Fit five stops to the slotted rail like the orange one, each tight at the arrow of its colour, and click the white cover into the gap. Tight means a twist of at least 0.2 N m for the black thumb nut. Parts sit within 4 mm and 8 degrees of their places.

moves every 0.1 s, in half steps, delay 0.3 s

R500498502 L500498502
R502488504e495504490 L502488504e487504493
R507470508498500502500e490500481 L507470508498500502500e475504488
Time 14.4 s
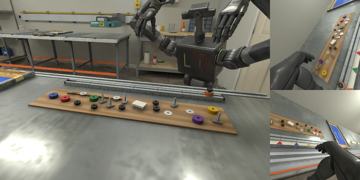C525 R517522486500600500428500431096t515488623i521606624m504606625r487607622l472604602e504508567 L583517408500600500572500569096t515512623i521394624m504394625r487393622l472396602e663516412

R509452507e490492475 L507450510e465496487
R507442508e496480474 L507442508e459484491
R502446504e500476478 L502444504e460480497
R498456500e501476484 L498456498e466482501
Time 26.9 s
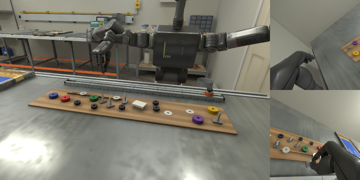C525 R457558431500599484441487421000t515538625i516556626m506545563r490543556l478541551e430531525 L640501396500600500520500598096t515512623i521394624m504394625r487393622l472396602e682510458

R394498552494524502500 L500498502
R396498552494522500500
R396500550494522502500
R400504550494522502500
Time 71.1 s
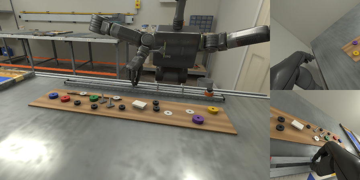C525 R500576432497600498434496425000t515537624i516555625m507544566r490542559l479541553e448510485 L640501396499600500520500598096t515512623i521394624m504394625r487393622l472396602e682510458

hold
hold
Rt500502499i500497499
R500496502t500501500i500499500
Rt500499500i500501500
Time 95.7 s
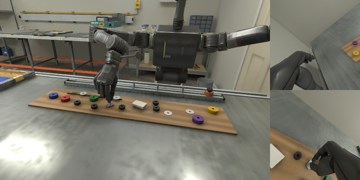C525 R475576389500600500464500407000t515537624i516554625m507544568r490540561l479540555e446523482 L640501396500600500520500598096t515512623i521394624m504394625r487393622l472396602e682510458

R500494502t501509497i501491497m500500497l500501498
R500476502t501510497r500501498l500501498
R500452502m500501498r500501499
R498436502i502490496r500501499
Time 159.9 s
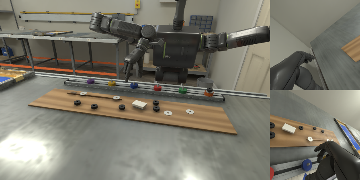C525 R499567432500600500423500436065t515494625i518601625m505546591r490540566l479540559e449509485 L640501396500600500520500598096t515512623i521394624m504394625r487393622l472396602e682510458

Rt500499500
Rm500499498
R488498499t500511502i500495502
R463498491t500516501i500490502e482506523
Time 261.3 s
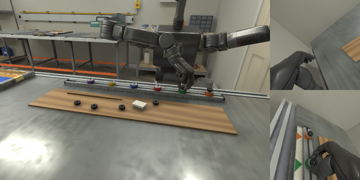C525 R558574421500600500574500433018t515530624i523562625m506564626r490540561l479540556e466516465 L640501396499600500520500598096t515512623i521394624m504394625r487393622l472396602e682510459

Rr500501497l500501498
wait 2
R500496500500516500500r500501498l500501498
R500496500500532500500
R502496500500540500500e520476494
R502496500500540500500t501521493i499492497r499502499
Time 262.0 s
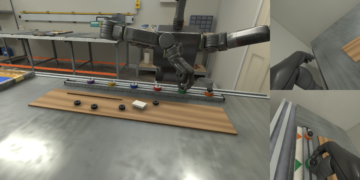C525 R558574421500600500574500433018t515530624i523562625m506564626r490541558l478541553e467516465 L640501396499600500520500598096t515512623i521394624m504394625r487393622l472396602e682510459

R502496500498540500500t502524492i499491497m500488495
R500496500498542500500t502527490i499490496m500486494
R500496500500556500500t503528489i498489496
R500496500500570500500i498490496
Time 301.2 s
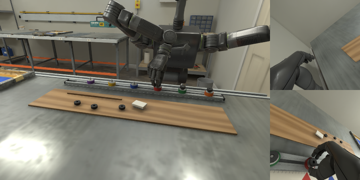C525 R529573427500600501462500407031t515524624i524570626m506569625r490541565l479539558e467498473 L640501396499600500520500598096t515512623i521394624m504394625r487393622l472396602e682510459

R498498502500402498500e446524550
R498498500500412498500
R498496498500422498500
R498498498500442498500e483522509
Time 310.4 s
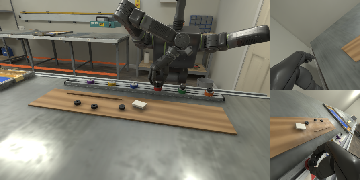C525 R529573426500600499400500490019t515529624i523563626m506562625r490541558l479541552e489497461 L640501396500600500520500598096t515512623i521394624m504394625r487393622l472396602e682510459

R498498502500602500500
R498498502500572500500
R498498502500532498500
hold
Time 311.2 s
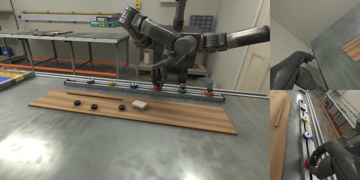C525 R529573426500600500430500571019t515529624i524563626m506562625r490542556l478541551e493503457 L640501396499600500520500598096t515512623i521394624m504394625r487393622l472396602e682510459

R500498502500484500500t500499500i500501500m500502500r500499500
R498498502500452500500t500498500i500502500m500502500e504486506
R498498504498416500500t500498500i500503500m500503500
R498496504498396500500t500496500i500504500m500504500
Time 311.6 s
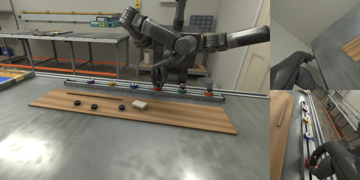C525 R529573426500600500425500566022t515527624i524564626m506564625r490541556l478541551e494502457 L640501396499600500520500598096t515512623i521394624m504394625r487393622l472396602e682510459

R500496502500392500500t500498500i500505500r500499502l500499501
R500498502500392500500i500503499m500503500r500499504l500499503e466478523
R500498502500392500500r500499507l501498507
R498498502500392500500
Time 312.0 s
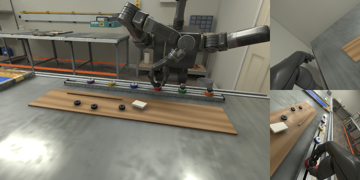C525 R529573426500600500400500506029t515524624i524569626m506568625r490541557l478541551e491498460 L640501396499600500520500598096t515512623i521394624m504394625r487393622l472396602e682510459

R498498502498392500500r500500504l500500503e431492537
R498498502498392500500r500500502l500500502
R498498504500394500500r500500502l500500502
R498498504500394500500r500500502
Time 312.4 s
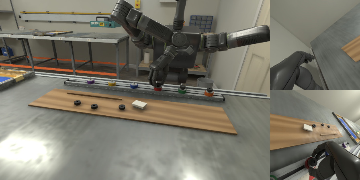C525 R529573426500600500424500435031t515524624i524570625m506570625r490540563l479539557e479495466 L640501396499600500520500598096t515512623i521394624m504394625r487393622l472396602e682510459

R498498502500392500500e406528561
R498498502500396500500
R498498500500398498500e436526555
R496498500500408498500
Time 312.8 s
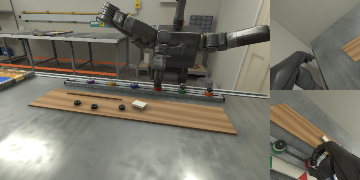C525 R530573427499600500490500400031t515524624i524570625m506570625r490540566l478539559e461499477 L640502396499600500520500598096t515512623i521394624m504394625r487393622l472396602e682510459

R496496500498422498500
R498498500500432498500
R498498498500454498500e487516507
R498498500500480498500
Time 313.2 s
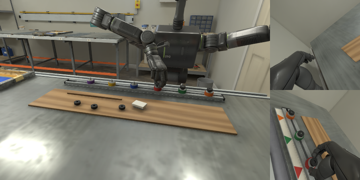C525 R529573427499600500553500415031t515524624i524570625m506570625r490540566l478539559e451504486 L640501396499600500520500598096t515512623i521394624m504394625r487393622l472396602e682510459

hold
hold
hold
R498498500500504500500t500505500i500496500m500495500
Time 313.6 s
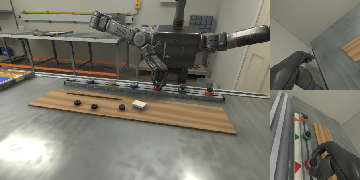C525 R529573427500600500569500428031t515524624i524570625m506570625r490540566l478539559e449506487 L640501396499600500520500598096t515512623i521394624m504394625r487393622l472396602e682510459

R498498500500508500500
R498498502500510500500t500505500i500496500m500495500
R500500502500510500500t500499500i500496500m500495500
R500500502500514500500i500496500m500495500
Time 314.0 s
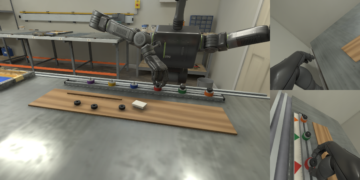C525 R529573426500600500567500426025t515527624i524567625m506566625r490540566l478539559e449506487 L640501396499600500520500598096t515512623i521394624m504394625r487393622l472396602e682510459

R500498502500522500500i500496500m500500499
R498498502500544500500i500496500m500502500
R498498504500566500500t501501500i500496500
R500498502500582500500t501504500i500499500m500498500
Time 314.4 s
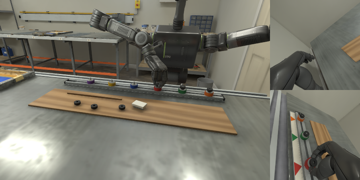C525 R529573426500600500559500419022t514525625i524563625m506563626r490540566l478539559e450504486 L640501396500600500520500598096t515512623i521394624m504394625r487393622l472396602e682510459

R500498502500596500500t501509498i499498499m500495498r500500498l500500499
R500498502500602500500t501514496i499496498m500492497r500500497l501500497
R500498502498606500500t501514496i499495498m500491497
R500498502500608500500i499494498m500490496r500500497
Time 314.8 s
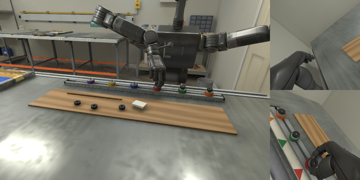C525 R529573427500600501509501400020t515527625i524561625m506565626r490540566l478539559e457499481 L640501396500600500520500598096t515512623i521394624m504394625r487393622l472396602e682510459

R500498502500606500500r500500497l501500498e594480447
R500498502500606500500l501500498
R500498504500606500500t501513497m499490497r500500497l500500498
R500498504502606500500l500500498
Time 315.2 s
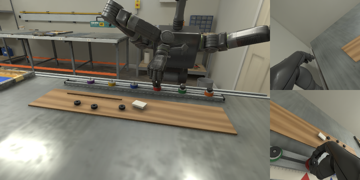C525 R529573426500600500439500421018t515529624i523560625m507564625r490540562l479539556e475495469 L640502396500600500520500598096t515512623i521394624m504394625r487393622l472396602e682510459

R500498504502608498500e560512469
R500498504502606498500r500501498l500501498
R502498506502606498500
R502498504502606498500
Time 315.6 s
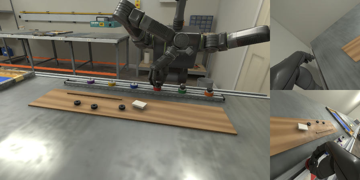C525 R529573426500600499401499484018t515529624i523560625m506565626r490540559l479539553e489496462 L640502396500600500520500598096t515512623i521394624m504394625r487393622l472396602e682510459

R502500504502606498500r500501499l500501499
R502498504502588498500e505520490
R502498504500548498500
R502498504500516498500r499501499l500501499
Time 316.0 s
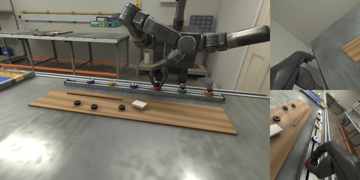C525 R529573426499600499416499555018t516530624i524561625m506565626r490541557l479541552e494501458 L640501396500600500520500598096t515512623i521394624m504394625r487393622l472396602e682510459

hold
hold
R498498502500500500500t498512496r500501499
hold
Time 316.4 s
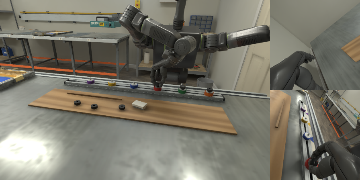C525 R529573426499600500430500571018t517530624i524561625m506564626r490542556l478542551e494502457 L640501396500600500520500598096t515512623i521394624m504394625r487393622l472396602e682510459

hold
hold
R498498502500500500500
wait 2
Ri500496499m500490496
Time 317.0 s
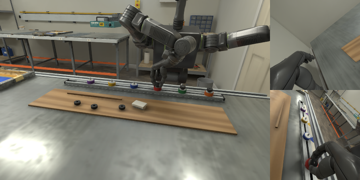C525 R529573426499600500430499571018t516529624i523560625m506564626r490543556l478542551e494502457 L640501396499600500520500598096t515512623i521394624m504394625r487393622l472396602e682510459

hold
R500498502500498498500t499506498i500498499m500495498
R502498504500494498500t500501500i499500500m499500500
R502498504500490498500t500499500i499501500m499501500
R502498504500490498500t500499500i500502500m500502500
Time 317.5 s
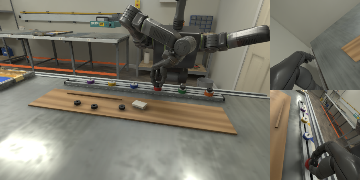C525 R529573426498600500430499571018t516529624i524560625m507564626r490543556l478542551e494502457 L640501396499600500520500598096t515512623i521394624m504394625r487393622l472396602e682510459

R500498502500470498500t500498500i500502500m500502500
R500498502500432500500t500497500i500503500m500503500
R498498502500404500500t500496500i500507500m500504499r500499504l500498503
R498498502498394500500t499498500r500499503l500499503e481476517
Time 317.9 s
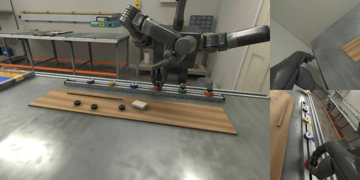C525 R529574426500600500426500568021t516527624i524561625m506566626r490543556l478542551e494501457 L640501396500600500520500598096t515512623i521394624m504394625r487393622l472396602e682510459

R498496502498394500500r500498507l501498506
R498496502500392500500r500499504l500500504
R498498502500392500500l500500503e448482530
R498498502500392500500r500500502l500500502
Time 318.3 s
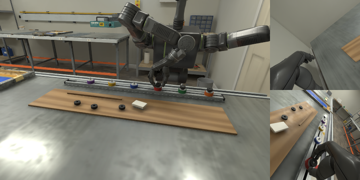C525 R529574426500600500400500506030t515524624i524568625m506570625r490542559l478541553e490497461 L640501396499600500520500598096t515512623i521394624m504394625r487393622l472396602e682510459

R498498504500394500500r500500502
R498498504500392500500r500500502
R498498502498392500500r500500502l501500501e408516553
R498498502498394500500
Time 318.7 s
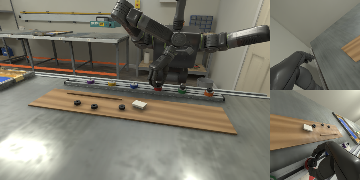C525 R529574426500600500424500435031t515524624i524569625m506570625r490541563l478540558e477495468 L640501396499600500520500598096t515512623i521394624m504394625r487393622l472396602e682509459

R498498502500394500500
R496498502500396498500l500499501e422534560
R496498502500402498500e444520552
R496496500500414498500
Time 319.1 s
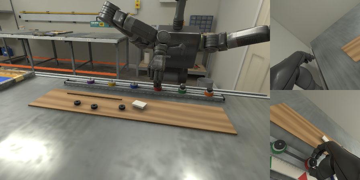C525 R529574427499600500490500400031t515524624i524569625m506570625r490541565l479540559e459500479 L640502396499600500520500598096t515512623i521394624m504394625r487393622l472396602e682510459

R498496500500424498500
R498500500500442498500
R498498498500468498500
Re498502500
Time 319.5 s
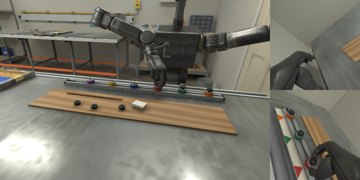C525 R529573427499600500553500415031t515524624i524569625m506570625r490541566l478539560e450504486 L640501396499600500520500598096t515512623i521394624m504394625r487393622l472396602e682510459

hold
hold
R500500502500504500500t500502500i500499500m500498500
R502500502500508500500t500504500i500496500m500495500
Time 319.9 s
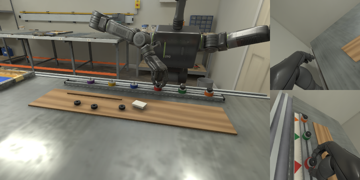C525 R529573427500600500569500428031t515524624i524569625m506570625r490541566l478539560e449506487 L640501396500600500520500598096t515512623i521394624m504394625r487393622l472396602e682509459

R502498502500510500500t500504500
R500498502500510500500t500504500i500496500m500495500
R500498504500514500500t500504500i500496500m500495500
R500498502500522500500t500499500m500495500
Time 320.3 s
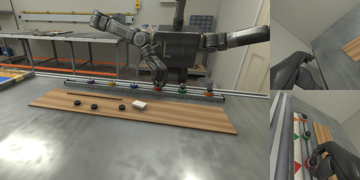C525 R529574427500600500567500425025t515526624i524567625m506567625r490541566l478539560e450505487 L640502396500600500520500598096t515512623i521394624m504394625r487393622l472396602e682510459

R498498502500542500500t500501500i500501500m500499500
R498498502500564500500t501507498i499499499m500498498l500500499
R500498502500580500500t502514497i499497499m500497498r500500497l501500497
R502498502498592500500t503515496i499494499m500494498
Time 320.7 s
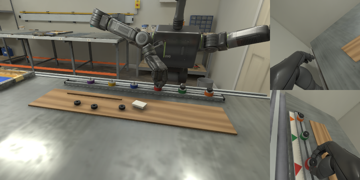C525 R530573426500600500556500417021t514527625i524564625m506563626r490541566l478539560e451503486 L640501396500600500520500598096t515512623i521394624m504394625r487393622l472396602e682510459

R500498502498602500500m500494498r500500497
R500498500500606500500i499492498m500492497r500500497l501501497
R500498500500606500500e598474440
R500498500500606500500r500500497
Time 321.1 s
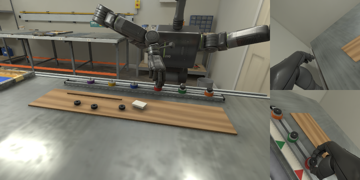C525 R529574427500600500501500400018t514530624i524565625m506563625r490540563l479539557e461497478 L640501396500600500520500598096t515512623i521394624m504394625r487393622l472396602e682509459

R500498502500606502500r500500497l500500498
R500498502502608500500e585498457
R498498502502608500500t503514496i499494498r500501497l500500498
R498498502500608500500
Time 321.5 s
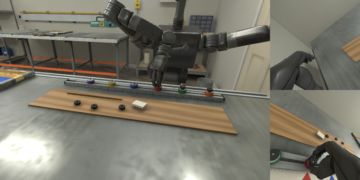C525 R529574426501600499434500425018t514530624i524563625m507562625r490540560l479540554e479494467 L640502396499600500520500598096t515512623i521394624m504394625r487393622l472396602e682510459

R498498502502608500500
R498498502502608500500r499501499l500501499
R498498502502606500500e531522480
R498498502502606500500
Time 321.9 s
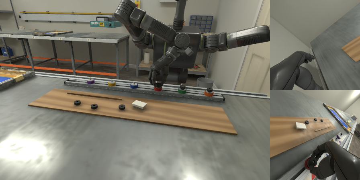C525 R529574426500600499400500491018t514530624i524564625m507562625r490541557l479540552e491496461 L640501396499600500520500598096t515512623i521394624m504394625r487393622l472396602e682510459

R498496502500592498500t504514496r500502499l500501499
R498498502500554498500
hold
hold
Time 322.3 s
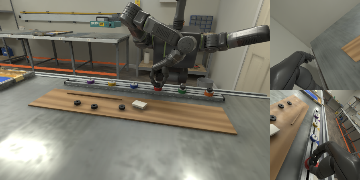C525 R529574426499600500420500560018t514530624i524564625m507562625r490542556l478541551e495501458 L640501396500600500520500598096t515512623i521394624m504394625r487393622l472396602e682509459

hold
R498496502502498500500t501508498i499496499m499497499
R498496502500494500500t500501500i500499500m500499500
R500498502500490500500t500499500i500501500m500501500
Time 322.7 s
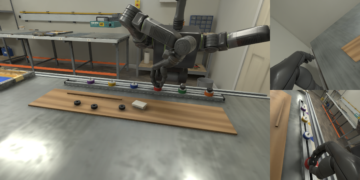C525 R529574426500600499430500571018t515530624i524564625m507562625r490543556l478542550e494501457 L640501396500600500520500598096t515512623i521394624m504394625r487393622l472396602e682509459

R500498502500484498500t500498500i500501500m501502500
R500498502500452498500t500498500i500502500m500502500
R498498502500416500500t500498500i500503500m500503500e501480510
R500498502500396500500t500497500i500504500m500504500
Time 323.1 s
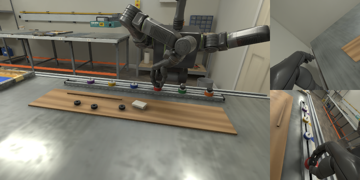C525 R529574426500600500426500567021t515528624i524565625m507563625r490543556l478542550e494501457 L640501396499600500520500598096t515512623i521394624m504394625r487393622l472396602e682509459

R500498502500392500500
R498496502498392500500i500500499
R498496504498394500500i500499500m500502500r500498504l501498502e454480528
R498496502500394500500i500500501r500499503l501498505
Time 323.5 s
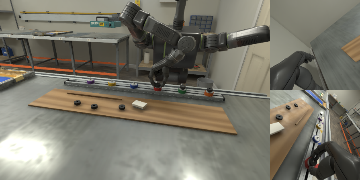C525 R529574426500600500401500516027t515525624i524569625m507567625r490543556l478542550e492497460 L640502396499600500520500598096t515512623i521394624m504394625r487393622l472396602e682510459

R500498502500392500500i500501501r500498507e433490537
R500498502500392500500r500499504l499501504
R498498504498392500500l500499504
R496498504498394500500r500500502l500499504e406524553
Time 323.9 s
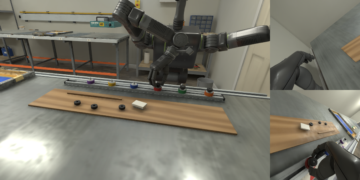C525 R529573426500600500418500443030t515524624i524569626m507569625r490542559l479540554e480494467 L640501396499600500520500598096t515512623i521394624m504394625r487393622l472396602e682510459

R496500502500392500500r500500502l501499503
R498498502500396500500r500500502e420534556
R498498502500400498500r500500502e438526553
R498498500500410498500
